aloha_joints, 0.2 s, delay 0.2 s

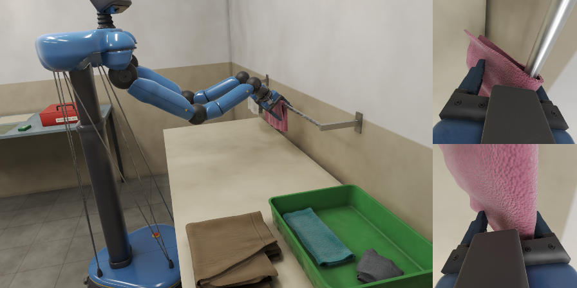R joints -11 48 66 -9 -70 -77, 825 -100 247, 70 -1 -71, 71 -2 70, 73. L joints -13 48 65 -8 -69 100, 826 80 252, 71 -2 -71, 71 -3 71, 73. Torso joints 647. Base. Camera 171 -1550 702, 18 91 -36, 97 -22 -7
[-0.218, 0.844, 1.137, -0.140, -1.208, 1.750, 0.77, -0.200, 0.830, 1.152, -0.165, -1.217, -1.346, 0.78, 0.647, 0.000, 0.000, 0.000]

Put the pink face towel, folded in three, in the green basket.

[-0.224, 0.807, 1.215, -0.143, -1.242, 1.750, 0.75, -0.204, 0.796, 1.230, -0.167, -1.257, -1.349, 0.76, 0.647, 0.000, 0.000, 0.000]
